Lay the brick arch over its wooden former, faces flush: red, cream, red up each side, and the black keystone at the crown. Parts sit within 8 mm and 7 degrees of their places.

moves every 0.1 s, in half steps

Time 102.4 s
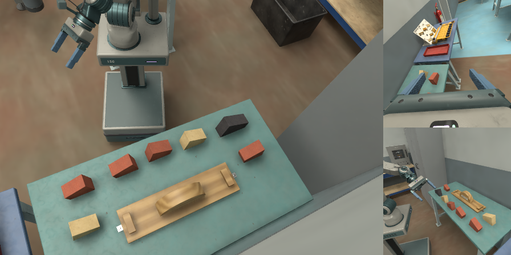C564 R412699405445554436439527574110e451644527

hold
B504500501
B515500505
B529500510
B542501515
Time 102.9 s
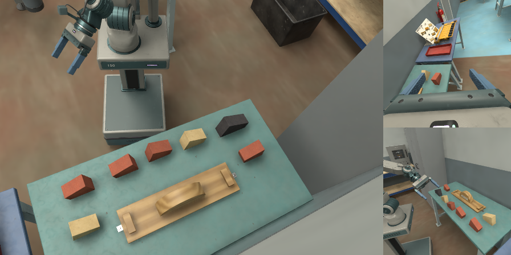C564 R415699397447553434437527573110e451644521

B552501519
B558501520
B560501519
B558501520
B552501518
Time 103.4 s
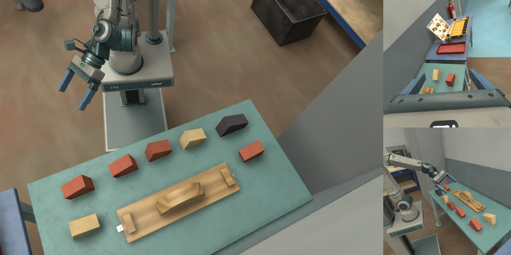C564 R428699363452554431432527568110e454644491

B543501515
B531500510
B517500504
hold
hold
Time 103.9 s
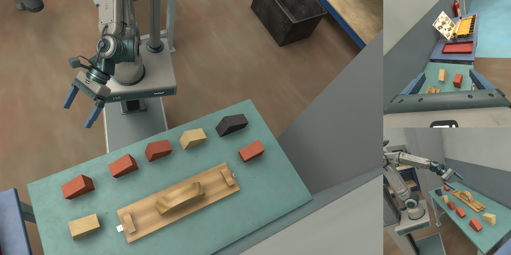C564 R433699351453554430430527566110e457644477

hold
hold
hold
hold
R509510502500500500478
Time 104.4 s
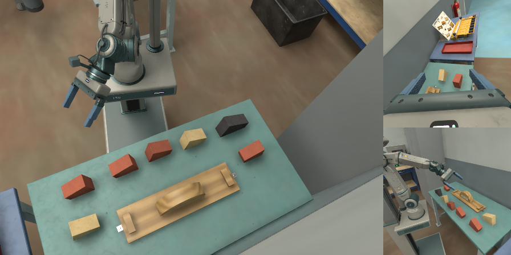C564 R433699352453553430430527566110e457644477

R519526503502502499500
R539554506508504498500
R557580509512508497500
R568596512513510496500
R572600513515510494500
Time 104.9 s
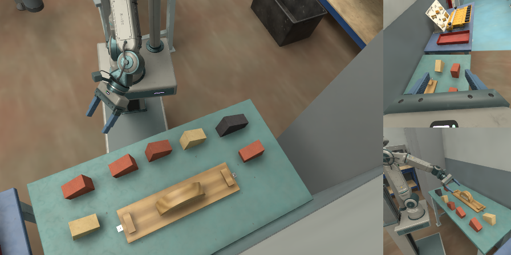C564 R447718354451561437435523573088e458643468

R573602515517510493500
R573604515517512495500
R575604514517512495500
R575604514517512493500
R575602516517512493500
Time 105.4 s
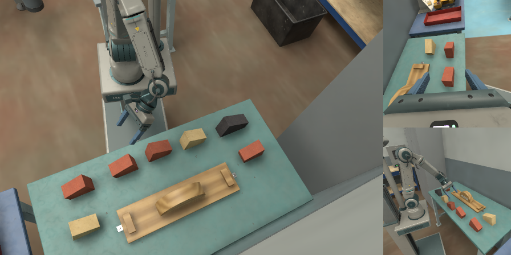C564 R467747358448572453445514582088e462643440

R575602514517512495500
R575602514517510495500
R573602515517510493500
R568596514515510494500
R564586513513510494500
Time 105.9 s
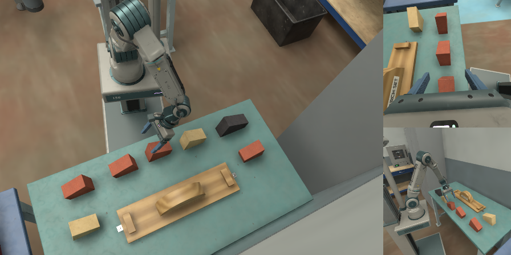C564 R487774361448580470454503589088e474654410

R551568511510508497500
R535548507506504498500
R518526505
R507510502501500498500
hold
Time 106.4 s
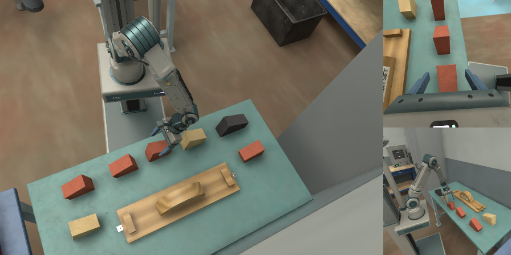C564 R494783363448582475457500590088e481662400

hold
hold
R497514497
R492530494
R487546491
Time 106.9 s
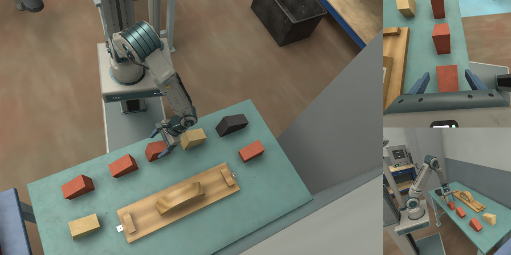C564 R493788362448582475457500590088e482664398

R485556492
R485556492
R485550492e505534465
R488536495e501526473
R493526496499500498460e502516485
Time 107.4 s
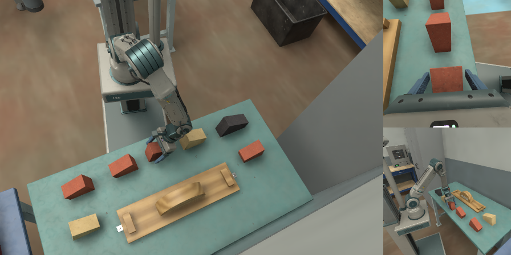C564 R489801360448582475457500590088e484673389

R498514499499500498460
R498506501500500500466
hold
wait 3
R499484498
R498464494
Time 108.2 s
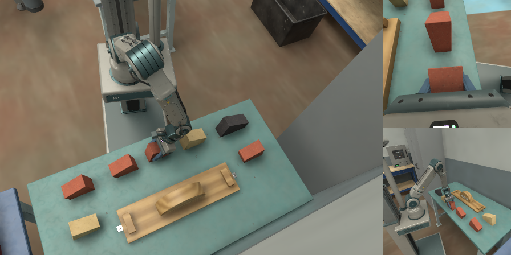C564 R489800359449582475457500590055e485673388

R495432483
R493406469
R489402447
R486412427
R481424412
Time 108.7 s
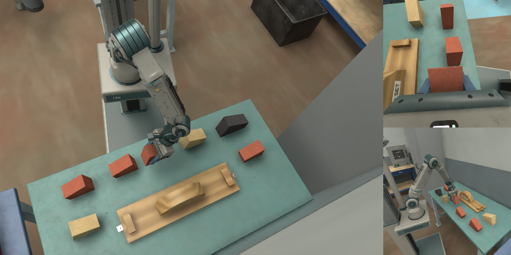C564 R485778346449582476457500590055e475662397

R479434404
R478448398501500498500
R476464392
R475484389
R475500389
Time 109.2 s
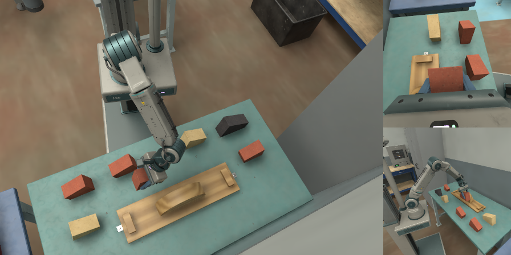C564 R478769317449583477458499591055e469667390

R482522393e492564434
R490542399
R500558413
R512562430
R515554450
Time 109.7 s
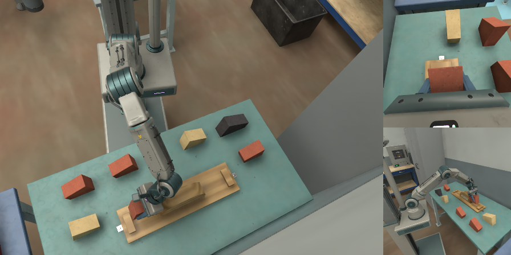C564 R477782293449583477458499591055e470687374

R516540467
R512520482
R509506493
R504498499
R502498501
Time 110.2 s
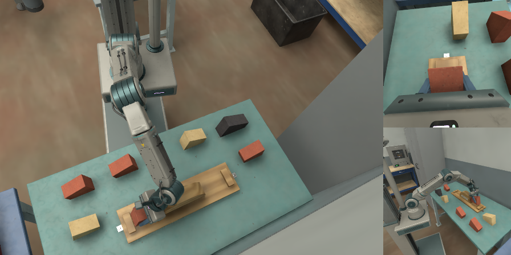C564 R479787289449583476457500590055e472695370

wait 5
R501494502
hold
hold
hold
R503504503
R504514505
R501524504500502500500
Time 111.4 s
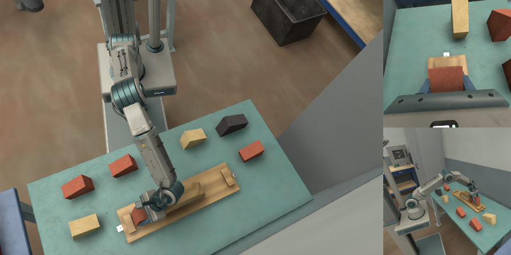C564 R479789290449583476457500590055e473695369

R501528502
R500526500500500500500
R500522500
R498512501
R501504502
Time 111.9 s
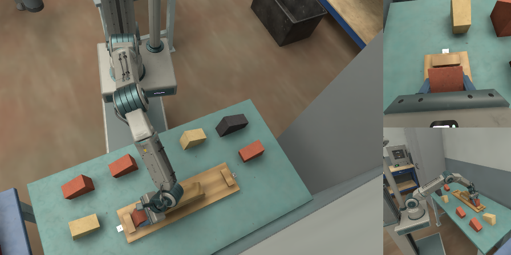C564 R479797289448582476458500591055e474700368

R501498502
hold
hold
R501500502500500500533
hold
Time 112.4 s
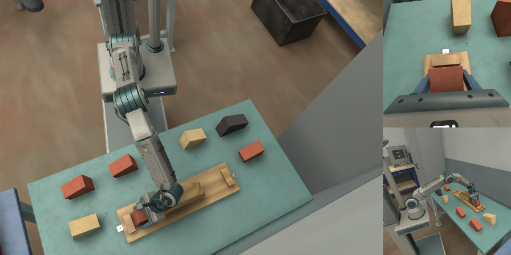C564 R479797290448582476458500591086e474700368

R501498502
R498494501
R498482501
R498466501
R494434500
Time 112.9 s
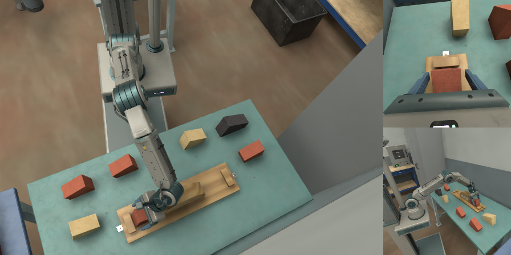C564 R479791290448582476458500591088e474697369

R485408498
R460412492e462454519
R432438488502500499500e452466514
R404478483e448480506
R389506481e444494499
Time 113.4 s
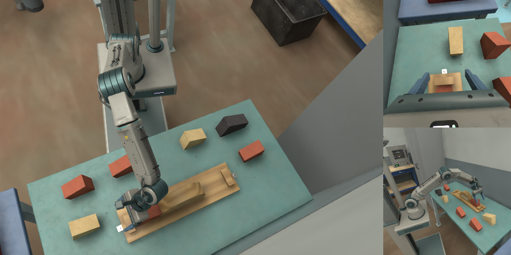C564 R461775287448582476458500591088e464687373

R382520479e440506494
R380524480
R387522482
R398520483498500501500
R417516486
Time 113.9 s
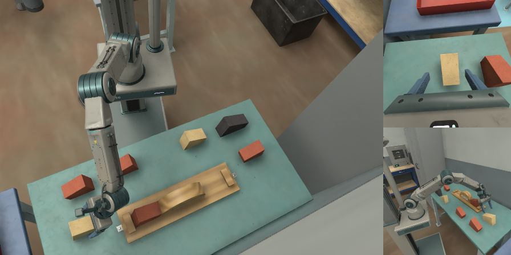C564 R431781282448582476458500591088e449690371

R441510490
R465504495
R485502498
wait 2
R500500500
hold
R500502500
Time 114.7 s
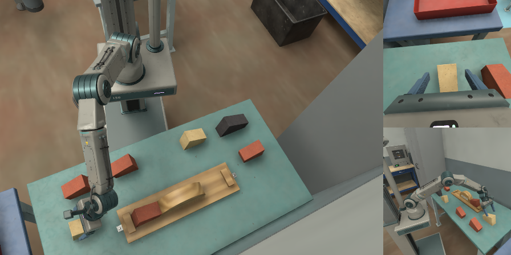C564 R425782281448582476458500591088e445692371

R495514497500498500500
R491530496
R486548494
R483556492
R483556492
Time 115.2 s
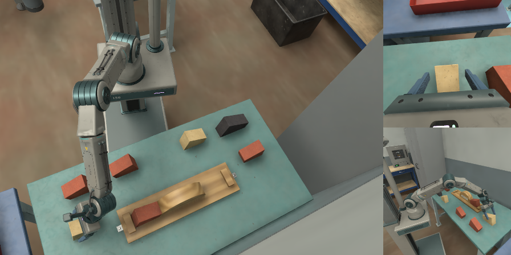C564 R422792279448582476457500590088e444698368

R484550494
R488538495
R493526496498500501460
R497514497498500501460
R500506500500500500460
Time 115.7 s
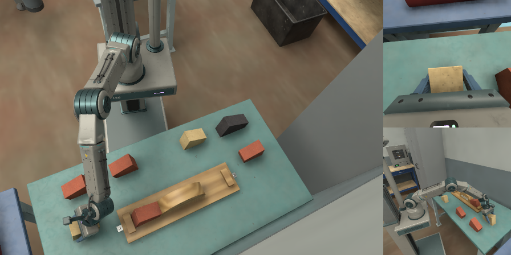C564 R419801278448582475457500590055e443704365

R498502501500500500488
hold
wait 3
R500484500e491492505
R502464501
R515428502499500502500
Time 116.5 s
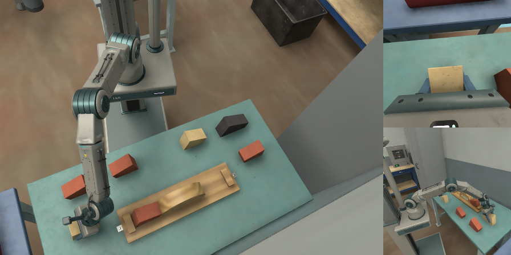C564 R419799278448582475457500590055e442703366

R536400509497500505500
R557394511496500507500
R569402516495500512500
R580414517494500514500
R588420519492500515500
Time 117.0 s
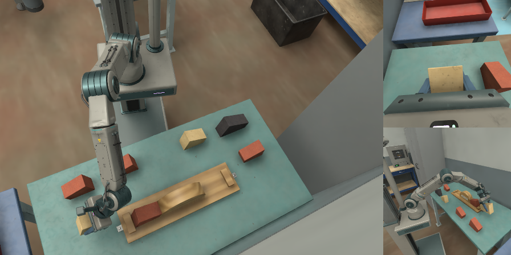C564 R434775281441576472457500590055e453687373

R595430519492500515500
R598438522492500517500e561478516
R602452521493502519500
R605466525491502519500
R608482524491500519500
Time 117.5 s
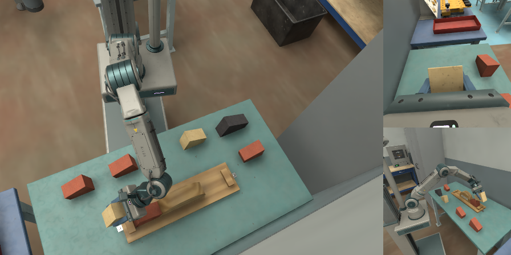C564 R461761287429563467458500591055e472682377

R606496524491500519500
R593518522492500517500
R576534518493500512500
R549538511496500507500
R523534508
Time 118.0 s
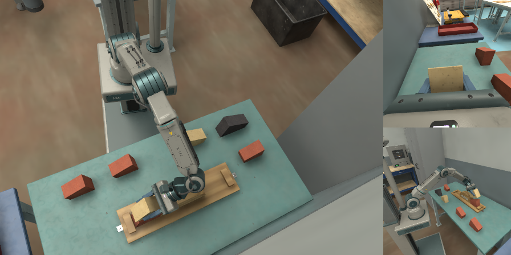C564 R484767292422550463458500591055e489691377

R507522504
R503510503
R502502501500500500500
R501498502
hold
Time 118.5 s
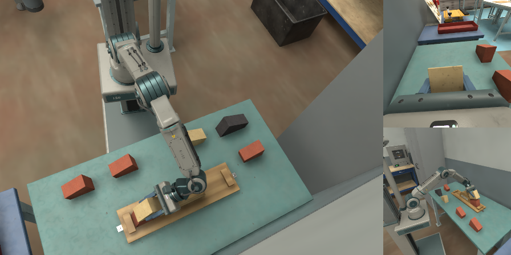C564 R485771292421550463458500591055e491694376

hold
hold
R503502503501498502500
R506510507
R508518506501498502500
R505522505
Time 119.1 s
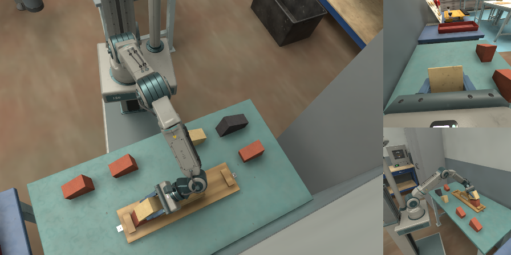C564 R486773293421549462457499590055e492695375

R505522505
R505516505e498512492
R503508503
R503508503
hold
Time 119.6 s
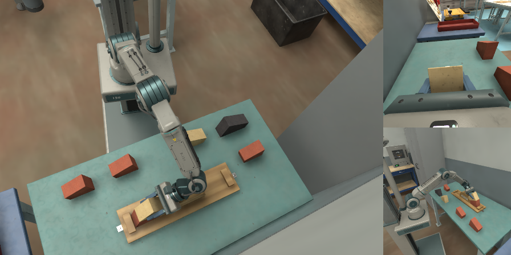C564 R486777293421549462457500590055e492698374

hold
R507504502501498502533
hold
R507502502
R498496501
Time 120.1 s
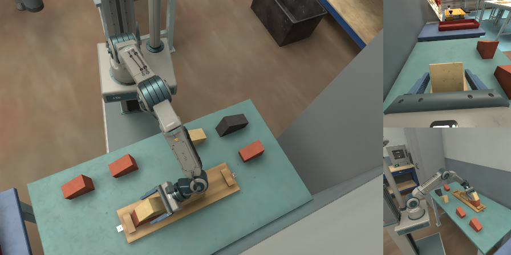C564 R487777293421549462456500590088e492698374

R496484499
R496468501
R493436504
R482412509501502498500
R458420520501502496500
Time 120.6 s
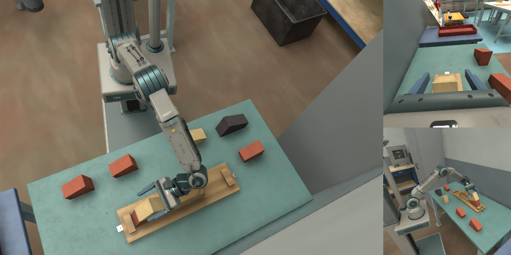C564 R484762295422549462457500590088e489689378

R436448530503500495500
R420484541505500495500
R410514548504500493500
R404530550504500493500
R402534550504500493500
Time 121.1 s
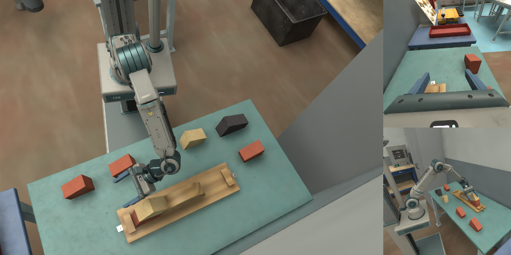C564 R460763307425555463456499590088e476673386

R402536550504502493500e447470517
R400536551504502493500
R400536551504500493500
R404538550504500493500
R410542542504500493500
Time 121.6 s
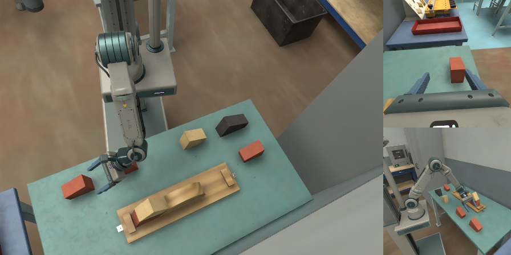C564 R434773321429561466456499590088e464666390

R420544533504500493500
R445542520
R467534507
R485522498
R493510498
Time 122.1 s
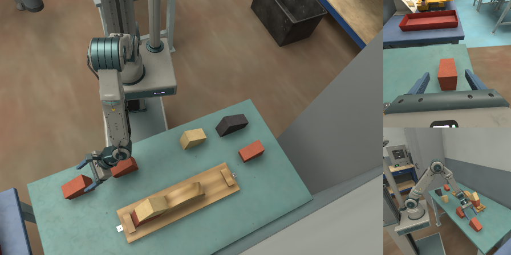C564 R422782324430564467456499590088e458669387

R498504501
R500502500
hold
hold
R493514496
R485530492499502498500
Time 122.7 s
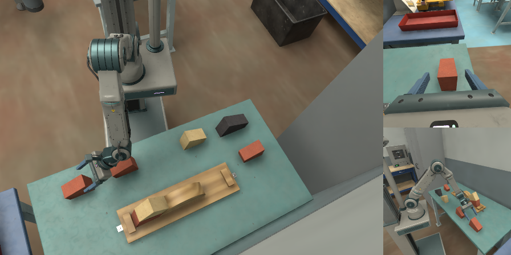C564 R422783324430564467456499590088e458670386

R478546489
R476556488
R476556488
R478552489500502500500e485540469
R483538492
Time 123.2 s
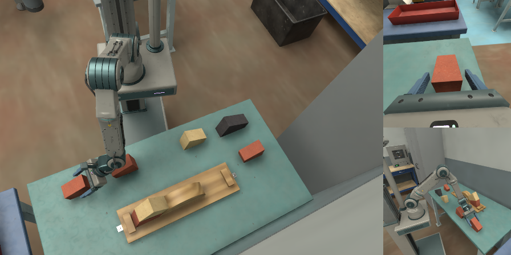C564 R416797320430564468458499591088e455681377

R488526495500500500460
R495514497500498500460
R498506501500500500463
R500502500
R500502500500500500500
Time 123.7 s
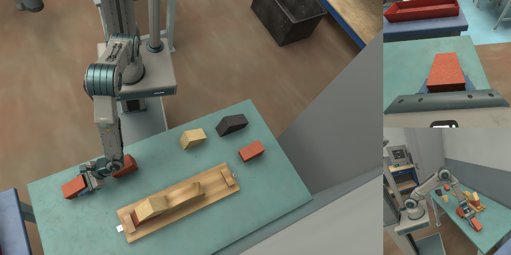C564 R414801320430564467458500591055e454684375

hold
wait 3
R499488502
R502470506501500498500
R513438515504500491500
R530414527508500483500
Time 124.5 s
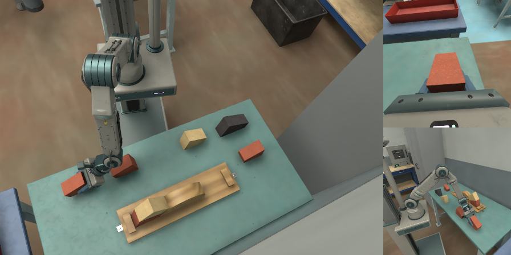C564 R416793322434569469457500590055e454677379

R545414529511500478500
R556426522511500474500
R563440516513500471500
R564446513515500471500
R565448511514500469500
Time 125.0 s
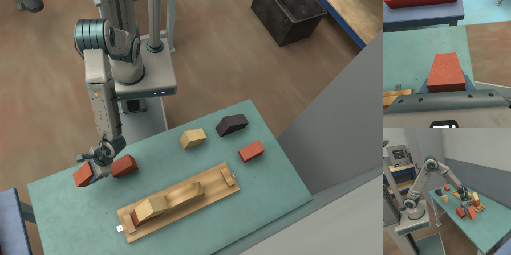C564 R431776328454586479457500590055e450661397

R569450510516500467500
R574450506517500464500
R582452504516500462500e463494517
R591450499518500460500e464502504
R596450496521500457500e469512492
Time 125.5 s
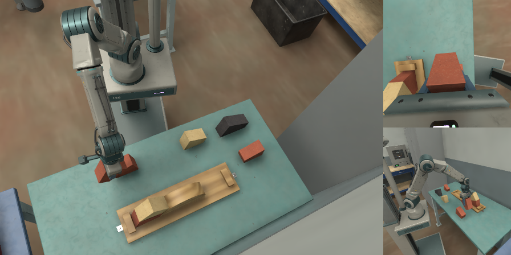C564 R453764329488599495458500591055e441658403

R606452487520500453500
R612456479520500453500
R615460472522500452500
R617466465522500452500
R615470459520500453500
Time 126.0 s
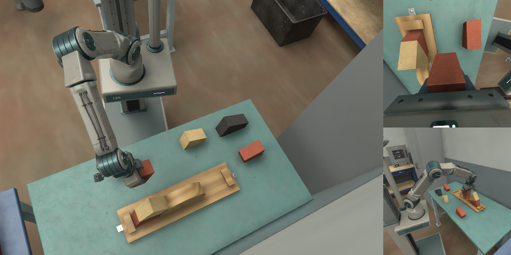C564 R483755322530594514458500591055e435668392

R610476457520500453500
R603488452521500450500
R591500447523500450500
R568518446522500452500
R546534448518500460500
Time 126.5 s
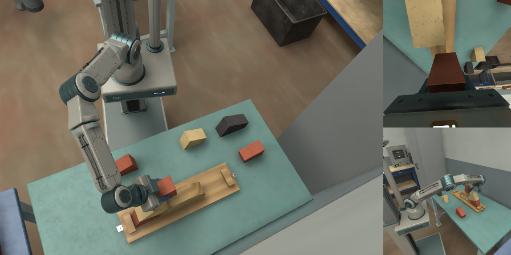C564 R506756308566568531457501590055e435694371

R525538462511502474500
R511532478507502488500
R504516491
R499504496499500498500
R498498501
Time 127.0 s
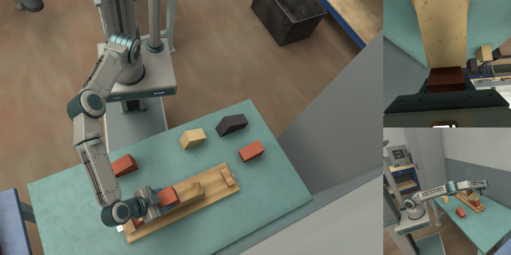C564 R508763303572561533458501591055e438709365

R499496502
hold
hold
R499500502501500498500
R499506502
R498512501
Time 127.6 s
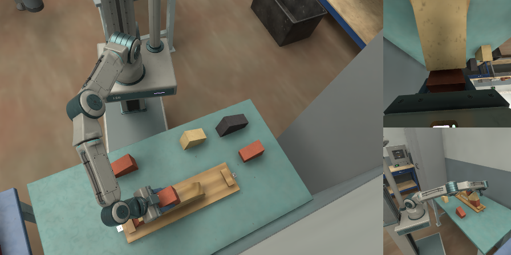C564 R508764303572560533458501591055e437709365

R496514501499500498500
R496512501
R496510499
R498504501
R498500501
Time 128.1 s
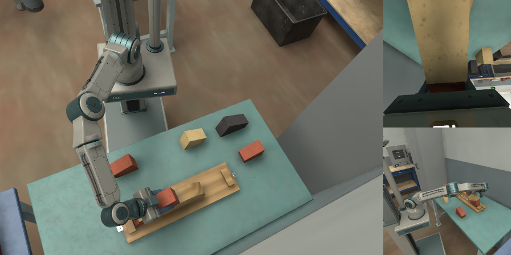C564 R508768303573560533458501591055e437712364

R498498501
hold
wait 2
R501498502500500500533
hold
hold
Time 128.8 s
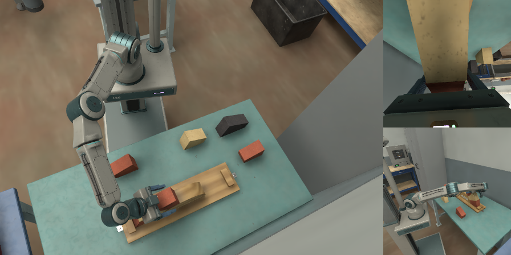C564 R508768303573560533458501591088e437711364

R498496501
R498482501
R501464502
R507434502505504503500
R515410508510508506500
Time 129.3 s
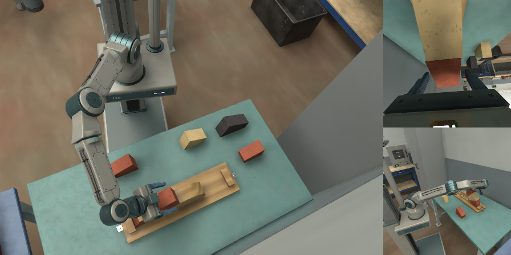C564 R509757304572560533460498591088e437707365

R530408519517516510500
R543422527525526514500
R555446532530534517500
R563464538532538518500
R568482541532540516500
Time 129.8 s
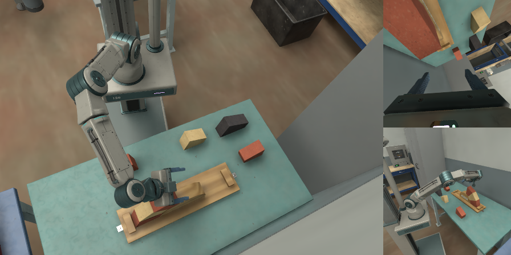C564 R523741312573563528489471595088e441689372

R572492542531542514500
R572502542530544512500
R575508543530546512500
R572512542532546512500
R570514543534544509500
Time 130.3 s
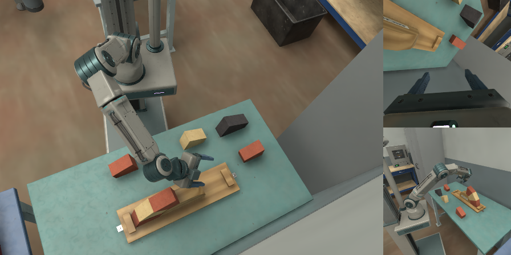C564 R543743324575564515532445577088e449676381

R568518541536542509500
R565520540538542508500
R563522538538540510500
R558524538541538511500
R553526535541536511500
